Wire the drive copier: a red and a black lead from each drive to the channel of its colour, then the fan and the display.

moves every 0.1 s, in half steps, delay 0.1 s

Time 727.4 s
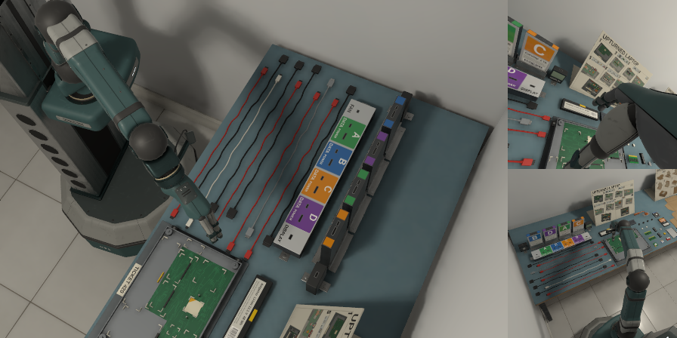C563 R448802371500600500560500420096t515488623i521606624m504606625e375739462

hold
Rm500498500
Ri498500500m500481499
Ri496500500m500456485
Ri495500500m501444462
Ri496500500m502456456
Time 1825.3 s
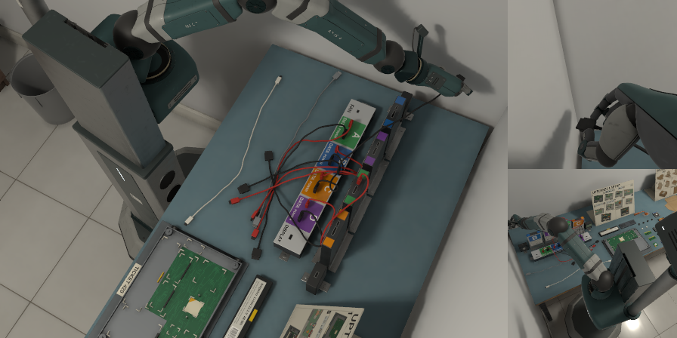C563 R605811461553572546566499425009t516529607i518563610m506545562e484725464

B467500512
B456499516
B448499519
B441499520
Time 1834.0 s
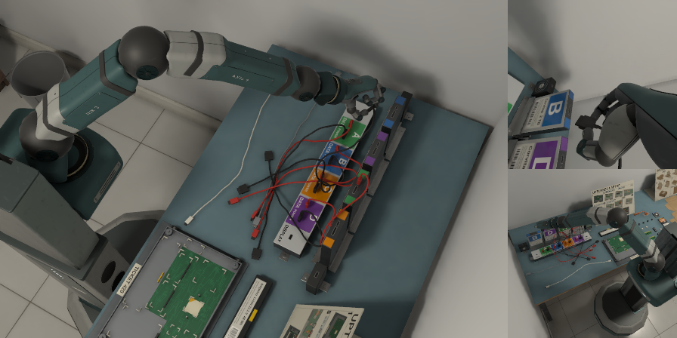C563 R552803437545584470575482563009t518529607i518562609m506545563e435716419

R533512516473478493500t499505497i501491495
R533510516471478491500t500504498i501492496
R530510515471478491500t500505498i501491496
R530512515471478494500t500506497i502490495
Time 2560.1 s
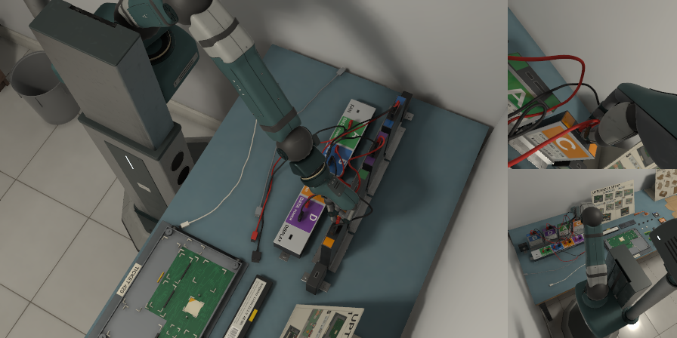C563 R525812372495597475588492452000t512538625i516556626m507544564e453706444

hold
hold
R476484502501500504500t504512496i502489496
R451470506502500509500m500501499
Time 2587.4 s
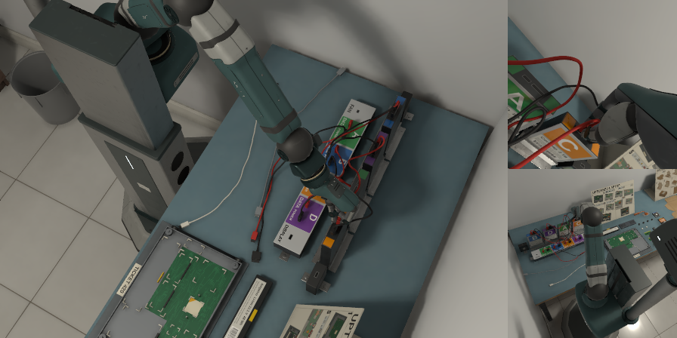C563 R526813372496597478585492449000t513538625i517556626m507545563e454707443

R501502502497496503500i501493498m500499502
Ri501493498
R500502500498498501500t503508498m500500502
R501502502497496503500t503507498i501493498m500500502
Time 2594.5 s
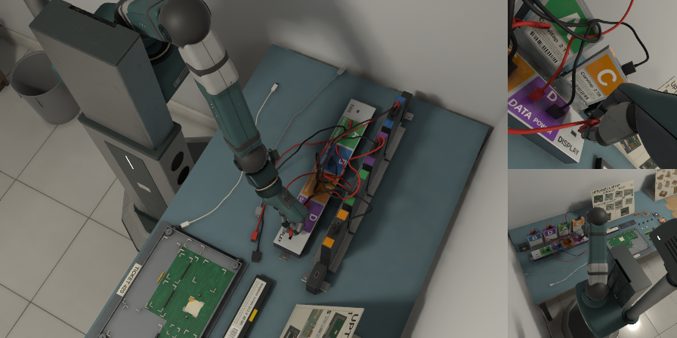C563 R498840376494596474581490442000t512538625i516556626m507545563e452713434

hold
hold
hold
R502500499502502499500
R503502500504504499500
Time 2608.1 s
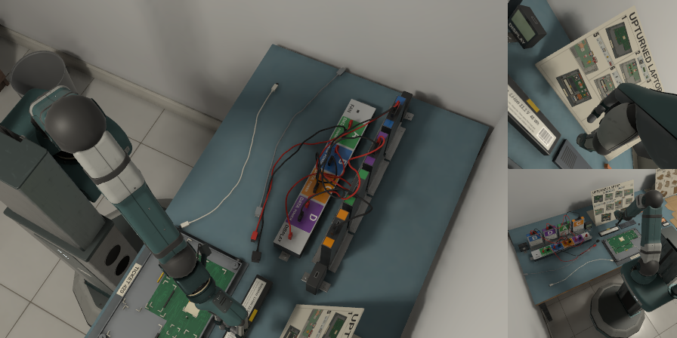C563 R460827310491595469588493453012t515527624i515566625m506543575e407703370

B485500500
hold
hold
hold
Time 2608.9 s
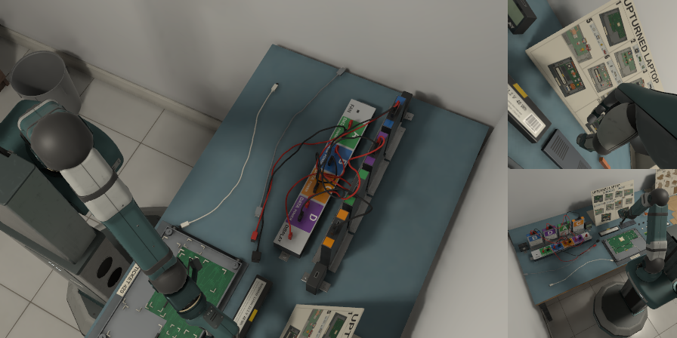C563 R458827305491595469588493453012t515527624i515566625m506543575e405703367

R556502563511498491500
R566502581514498489500
R564502585514498489500
R562502586515498490500
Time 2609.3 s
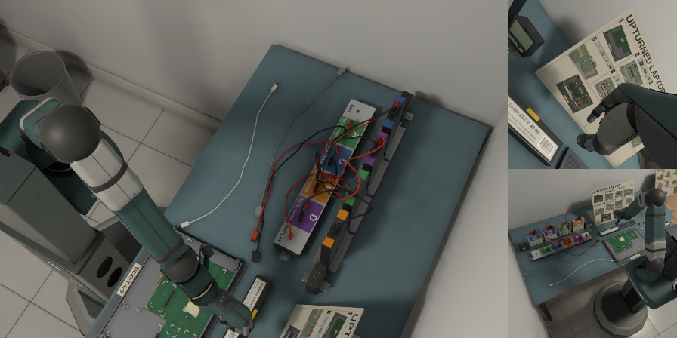C563 R469828318497597477588491453012t515527624i515566625m506543575e410703372

R559502589515498490500
R556502591516498492500
R553500594516498492500
R549500595516500492500
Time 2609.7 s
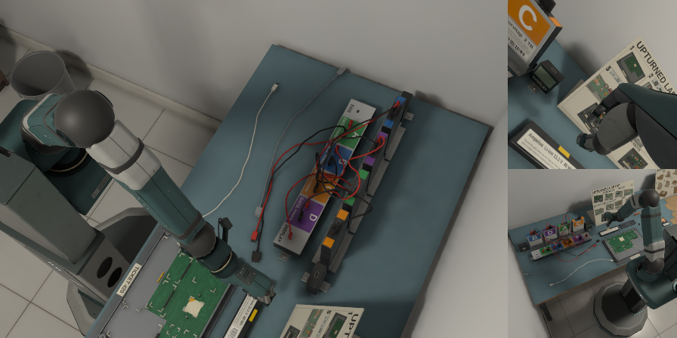C563 R481828337504599488588491453012t515527624i515566625m506543575e415702380

R545502597516500492500
R542506600518498493500
R538512598516498495500
R532526584515500496500
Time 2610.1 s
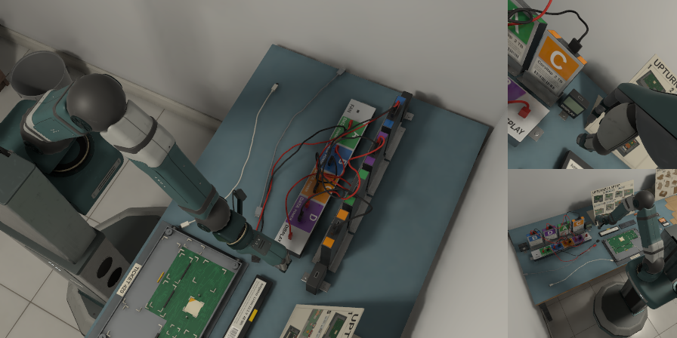C563 R490829357509600500588492453012t515527624i515566625m506543575e420703387

R527540568512500496500
R519544546507500497500
R510542528
R504526515502500499500
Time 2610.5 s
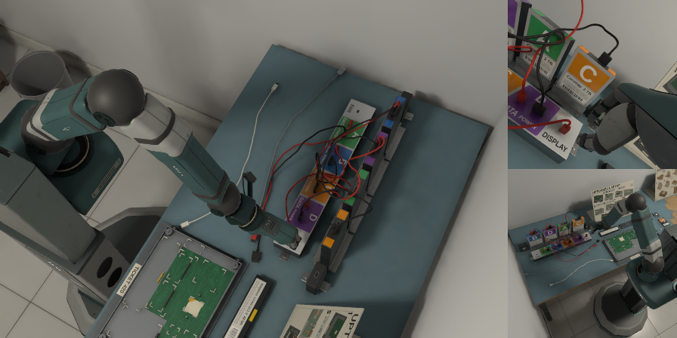C563 R495837370511599507588493453012t515527624i515566625m506543575e427709389

hold
hold
hold
R503508507491488502500t500503499i500497499m500500499
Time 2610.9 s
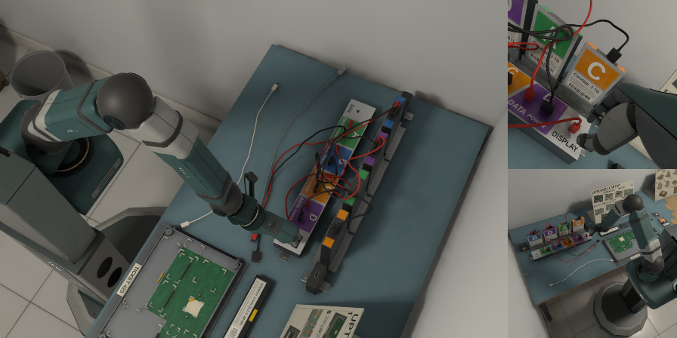C563 R495839371512599508588493453012t515527624i515566625m506543575e428709389

R506518513484478503500t500507498i500493498m500500498
R508518516488484502500t500503500i500498500m500500499
R507514515497494500500t500505499i500495499m500500498
R503508510t500498501i500502501m500500501
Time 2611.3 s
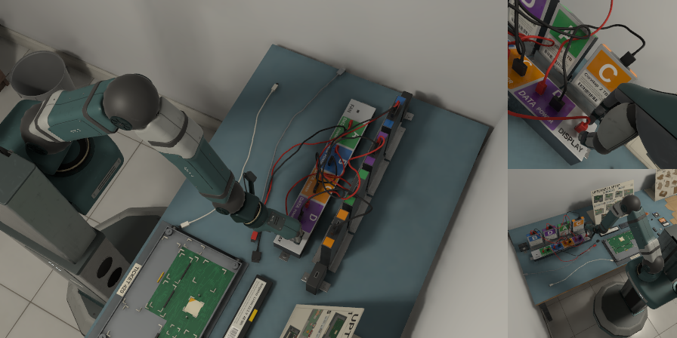C563 R497843373510599502592491463006t515532624i516562625m506543573e430712390

R502504506t500504499i500496499m500500499
Rt500499500i500501500m500500501
Rt500506499i501494499m500500499
R500500500500500500500t500499501i500502501m500500501
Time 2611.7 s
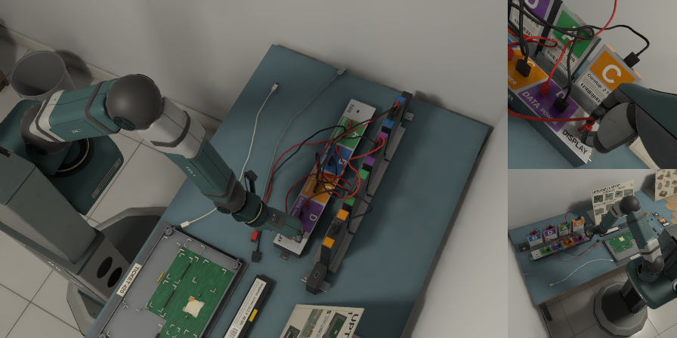C563 R497843374510599502592491463003t516533623i516560624m506543573e431713391

Rt500503500i500497500m500500499
Rt500501501i500499501m500500501
hold
Rt499502501i500498501
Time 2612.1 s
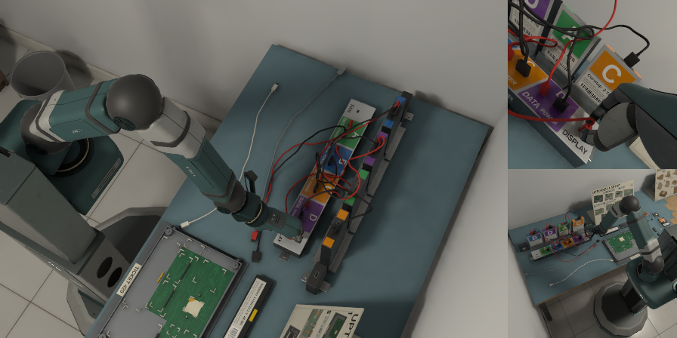C563 R497843374511599502592491463000t516535624i516558625m507543574e431713391

Rt499503500i500496500
Rt499504500i500495500
Rt500502499i500497499
Rt501507498i501493497m500500499
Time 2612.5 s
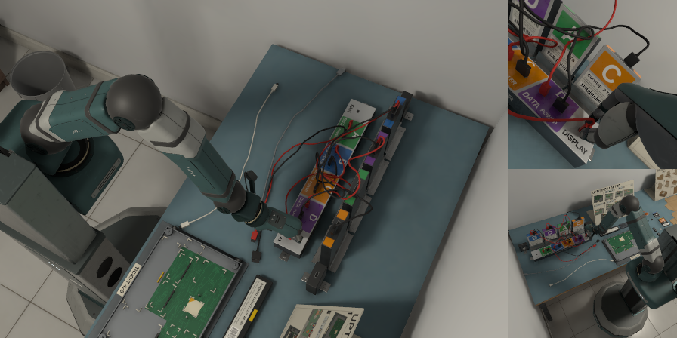C563 R497843374511599502592491463000t515537625i516556626m507543574e431712391

Rt501512496i502488495m500500497
Rt502514495i503486495
Rm500500497
Rt501514495i502487495m500500497
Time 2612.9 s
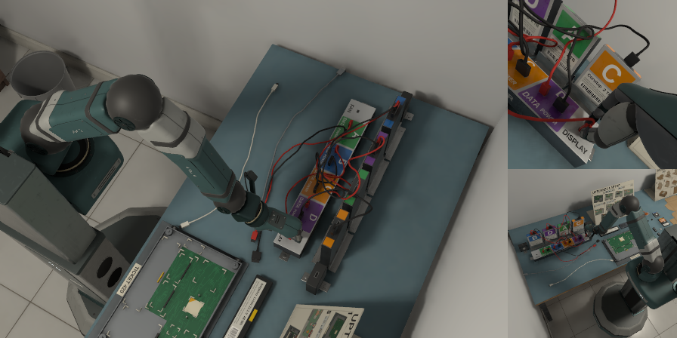C563 R497843374510599502592491463000t516538624i517556626m507543571e431713391

Rm500500497
Ri501486494m500500497
hold
Rm500500497
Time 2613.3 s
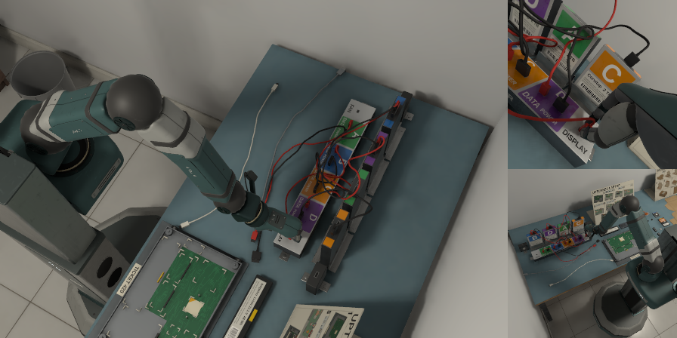C563 R497843374511599502592491463000t515538624i516555625m507543567e431713391

hold
hold
Rt502513495m500501497
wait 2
R498496501
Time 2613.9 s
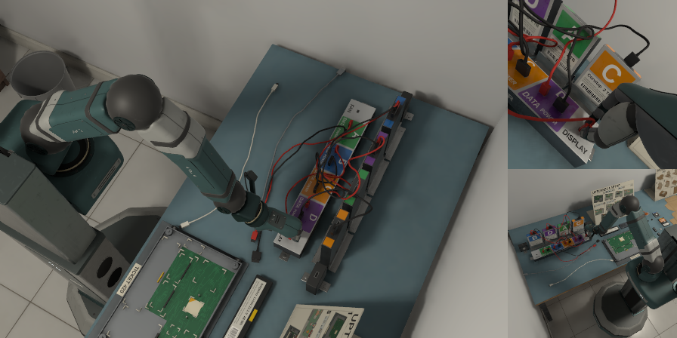C563 R497843374511599502592491463000t515538624i516555625m507544564e431713391

R498494501
R500494500
R500492500
R500492500
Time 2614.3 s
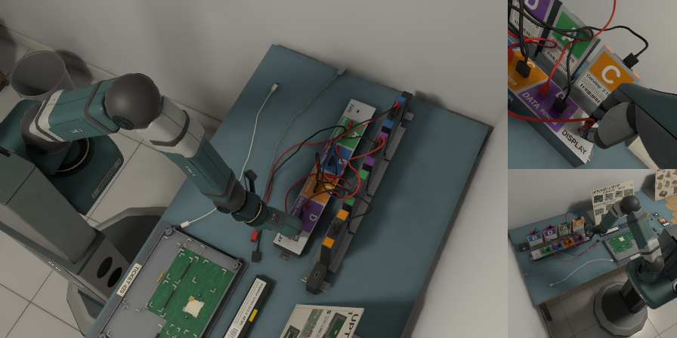C563 R497842374510599502592491463000t515538624i516555625m507544563e430712391

R500492500
R500494500
R500494500
hold
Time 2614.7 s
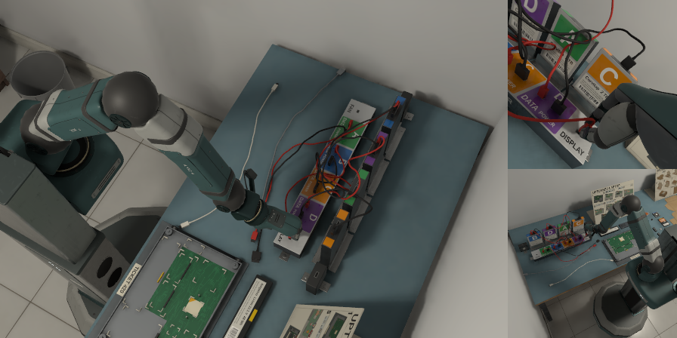C563 R497841374511599502592491463000t515538624i516555625m507544563e429711391

hold
hold
R500496500i502488495m500501499
R500492500
hold
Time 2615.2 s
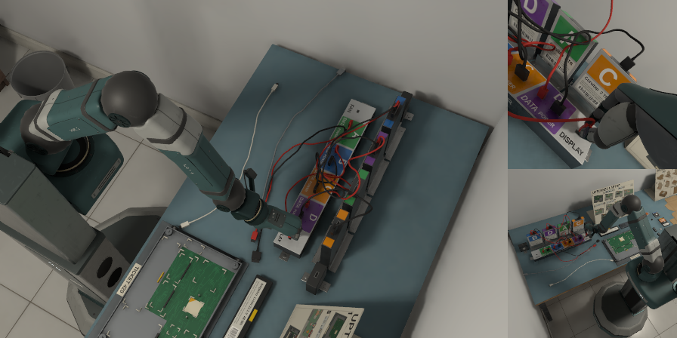C563 R497840374511599502592491463000t515538624i516555625m507545563e429710391

hold
hold
R500482500
R500464500501502502500
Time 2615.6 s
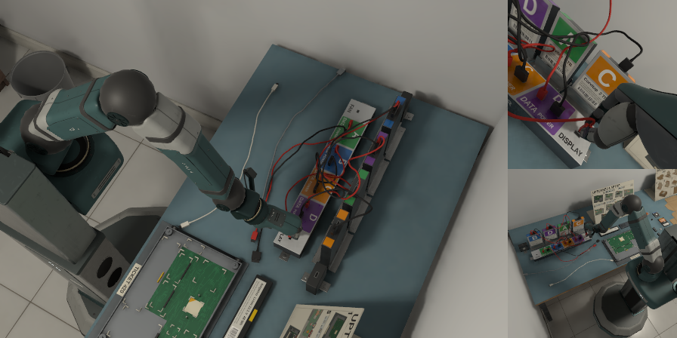C563 R497839374510599502592491463000t515538624i516555625m507545562e428709392

R502446499508508504500
R504434492512514506500
R501420476511514507500
R494410461506512508500
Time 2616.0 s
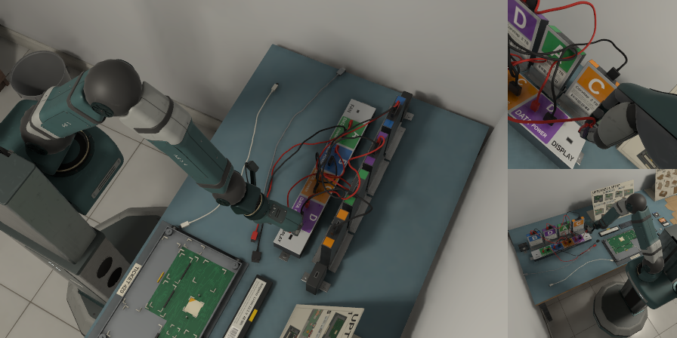C563 R497827373508599508590496456000t515538624i516555625m507545562e419700393

R488406450501508507500
R481408445495502507500
R474408446492500506500
R472414450493500503500
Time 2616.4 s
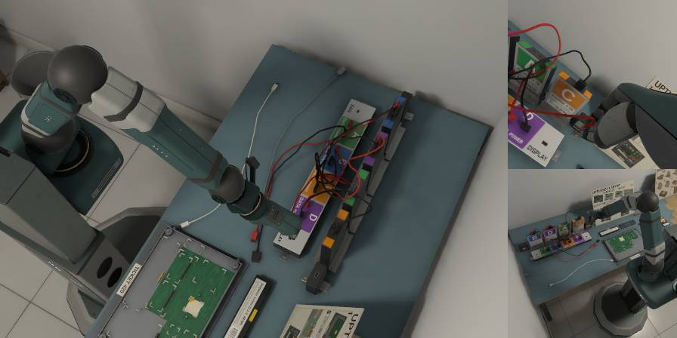C563 R494807363504600507588500452000t515538624i516555625m507545562e406691394

R482446468
R493482488498500501500
hold
hold
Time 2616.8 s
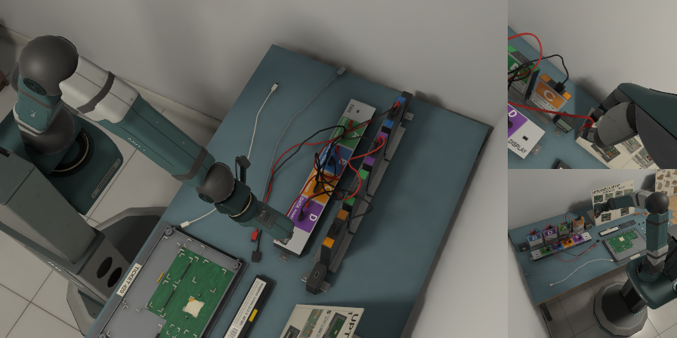C563 R491798358502600504588500452000t515538624i516555625m507545562e401689395

hold
R500500500
B503500500
B512500500
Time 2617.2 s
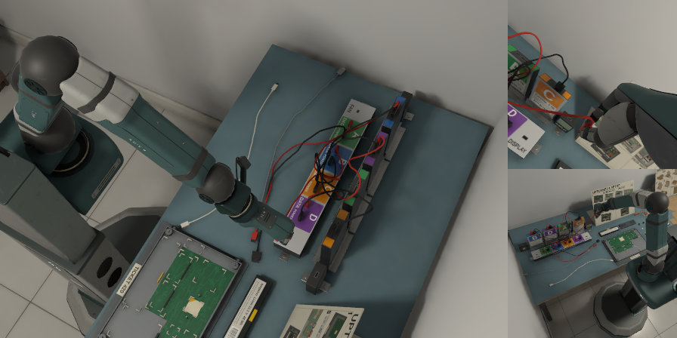C563 R491798357502600504588500452000t515538624i516555625m507545562e402689395

B524500500
B537500500
B547500500
B555500500
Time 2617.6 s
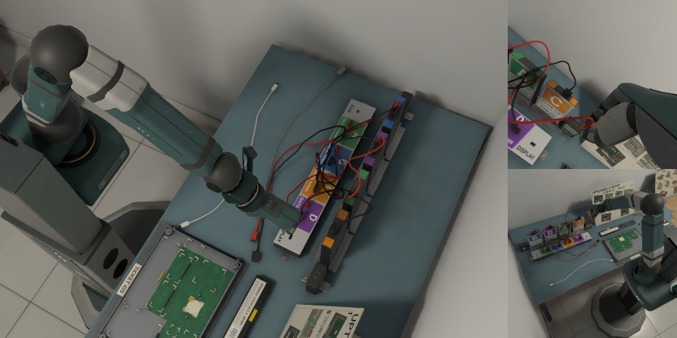C563 R497798368502600504588500452000t515538624i516555625m507545562e409689407

B561500500
B565500500
B565500500
B562500500
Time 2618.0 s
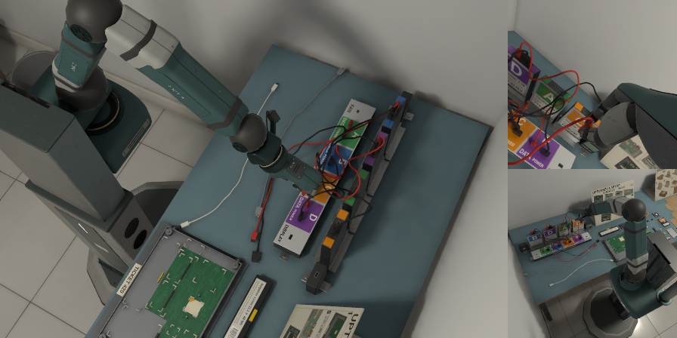C563 R510798391502600504588500452000t515538624i516555625m507545562e422689431

B557500500
B549500500
B539500500
B528500500
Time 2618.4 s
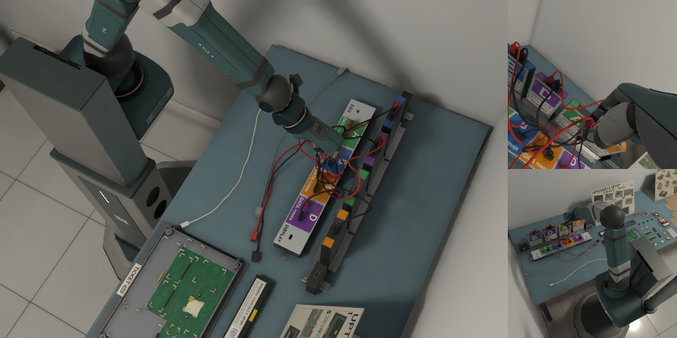C563 R521798411502600504588500452000t515538624i516555625m507545562e433689449

B515500500
hold
hold
hold
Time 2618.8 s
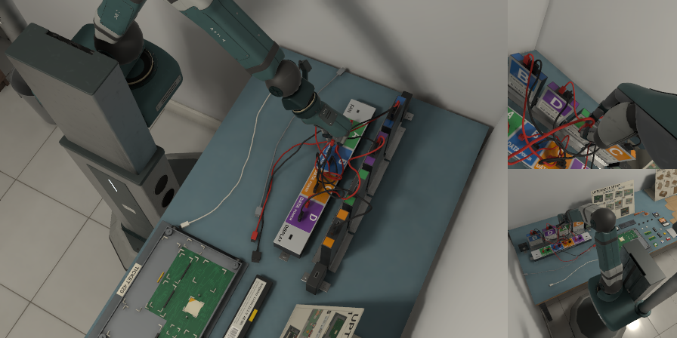C563 R524798415502600504588500452000t515538624i516555625m507545562e434689453

hold
hold
hold
hold
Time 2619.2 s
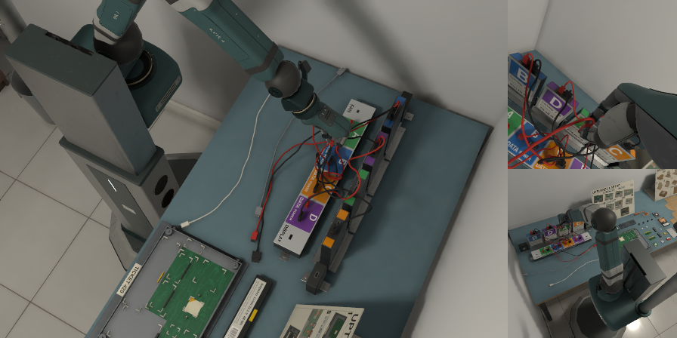C563 R524798415502600504588500452000t515538624i516555625m507545562e434689453

hold
R506496459497506497500
R508494418495510497500
R509494400493512495500
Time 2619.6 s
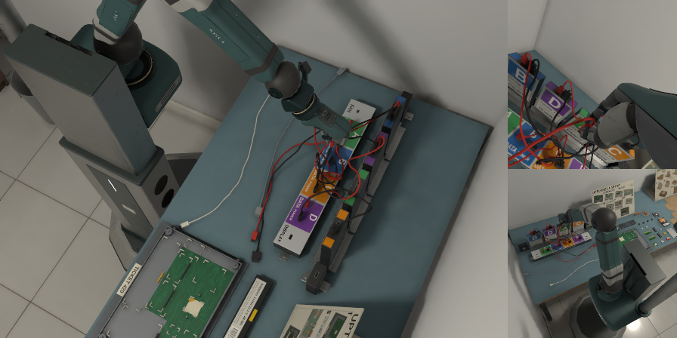C563 R525798410504600503586498450000t515538624i516555625m507545562e436690450

R503494399493512495500
R499494400492512496500
R496500400492512496500
R496516406492510496500
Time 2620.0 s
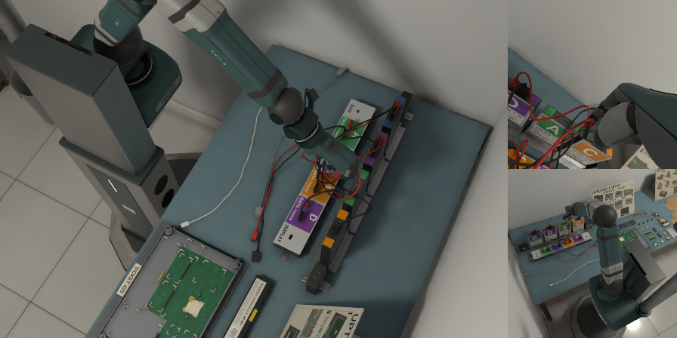C563 R526796389506600497582493443000t515538624i516555625m507545562e438694442

R496532416495510497500
R500548443496506498500
R502558470
R499552483499502498500
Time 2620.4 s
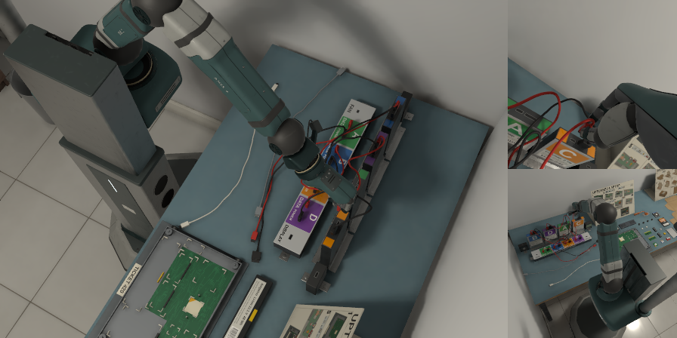C563 R526804374507600494578490439000t515538624i516555625m507545562e444701434

R496538488
R495522494t501512496i502488496
hold
R500500500500500500500
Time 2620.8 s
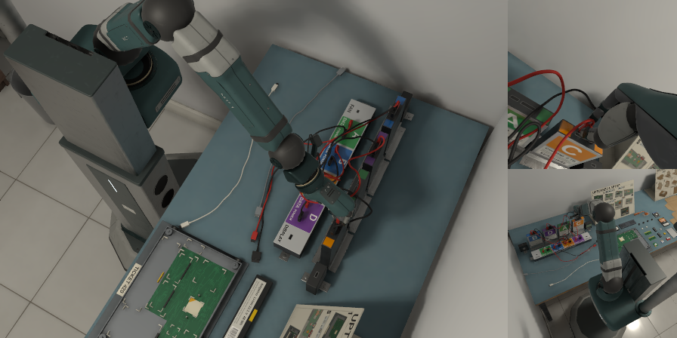C563 R525812372508599493578490438000t515538624i516556625m507545562e445703432

hold
hold
R503502503493490503500
R504502505486482509500
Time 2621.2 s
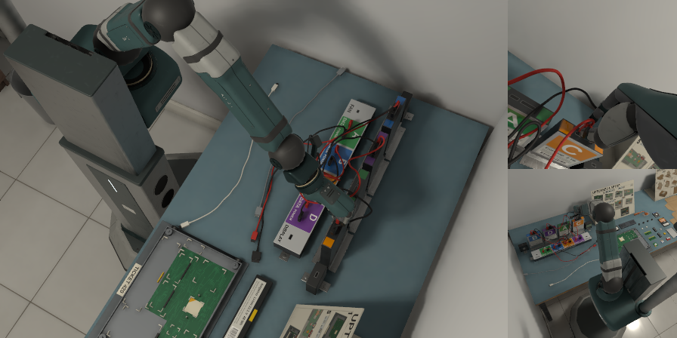C563 R525811372508599493578490438000t515538624i516555625m507545562e446704432

R504504505491486508500
hold
hold
R500500500
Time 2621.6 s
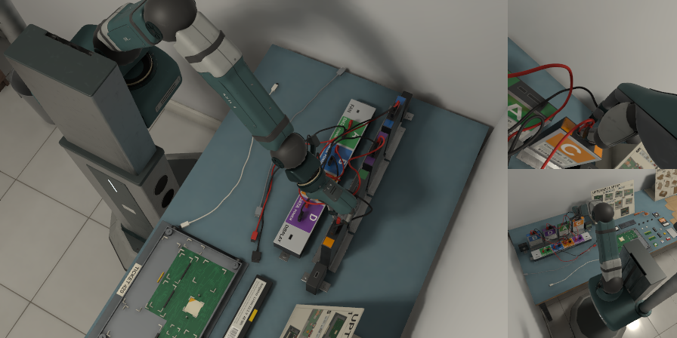C563 R526812372504599488583490445000t515538624i516555625m507545562e446704432

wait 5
R502502499
hold
hold
hold
R498500501
hold
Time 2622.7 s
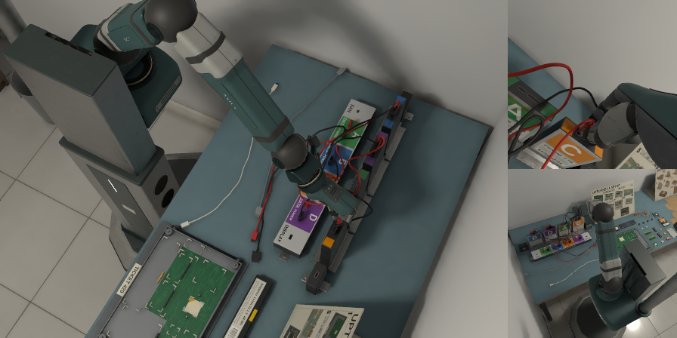C563 R526813372504599488583490445000t515538624i516555625m507545562e446704432

R500502500
R500504500
R500504500
R500504500
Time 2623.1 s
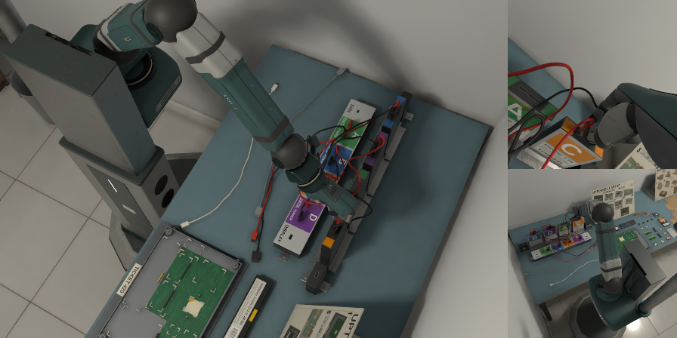C563 R526813372505599488583490445000t515538624i516555625m507545562e446704432

hold
hold
R500500500
R500496500
R498496501
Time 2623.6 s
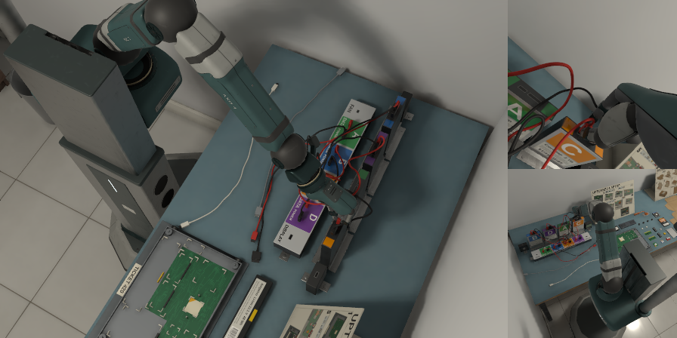C563 R526813372504599488583490445000t515538624i516556625m507545562e446704432

R497496503
R497500503
hold
R500502500
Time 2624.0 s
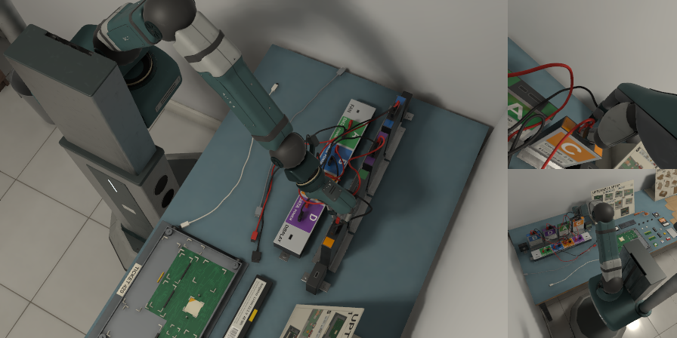C563 R526812373504599488583490445000t515538624i516556625m507545562e446704432

hold
hold
hold
hold
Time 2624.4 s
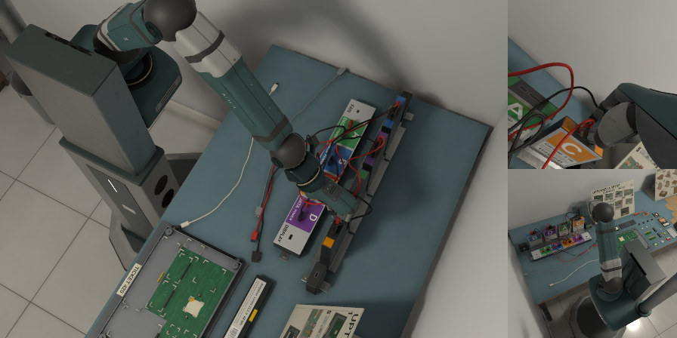C563 R526812373504599488583490445000t515538624i516556625m507545562e446704432

R499502498
R499504498
hold
R498506501
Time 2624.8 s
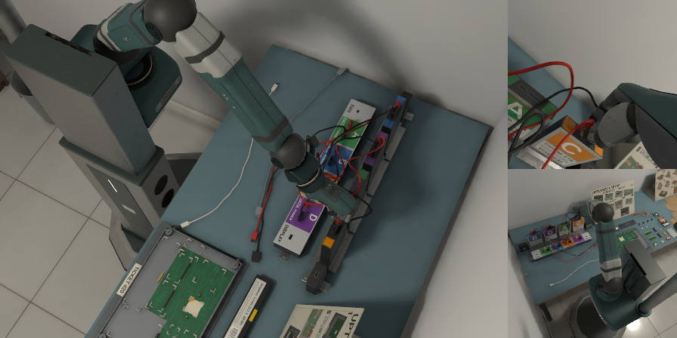C563 R526813372504599488583490445000t515538624i516556625m507545562e446704432

hold
hold
hold
R500498500
R500494500498498501500
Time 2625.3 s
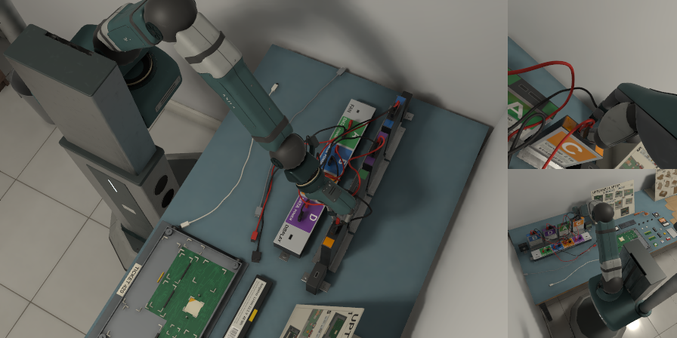C563 R525813373505599488583489445000t515538624i516556625m507545562e446704432

R500494503494494502500
R501496504491488505500
hold
hold
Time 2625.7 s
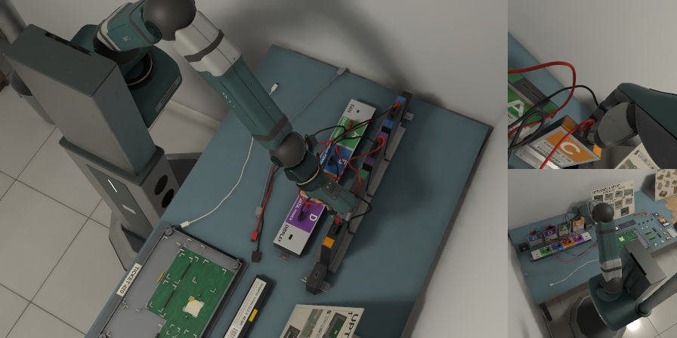C563 R526812373503599484586489451000t515538624i516556625m507545562e446703433

hold
hold
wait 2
R500502500
R500504500
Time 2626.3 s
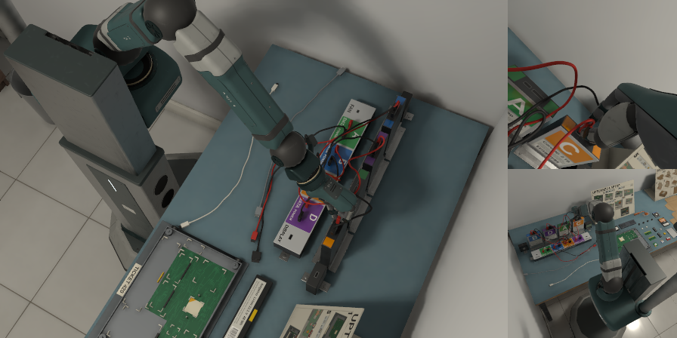C563 R526812373503599484586489451000t515538624i516556625m507545562e446704433

hold
hold
hold
hold
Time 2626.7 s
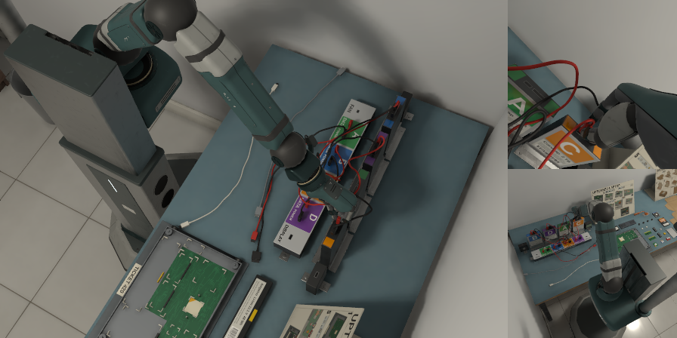C563 R526813373503599484586489451000t515538624i516556625m507545562e446704433

R500502500
R500504500
R500506500
hold
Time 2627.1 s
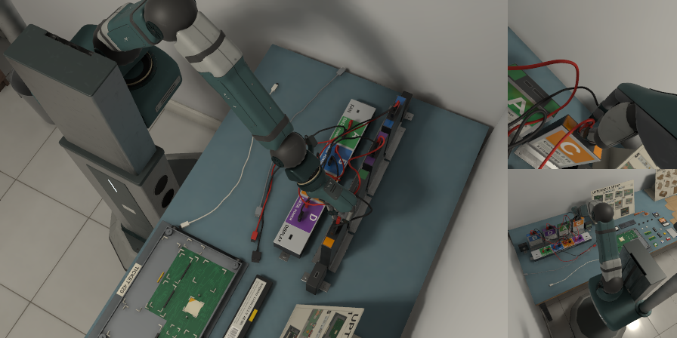C563 R526813373503599484586489451000t515538624i516556625m507545562e446704432

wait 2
R500500500
R500496500
R500494500
hold
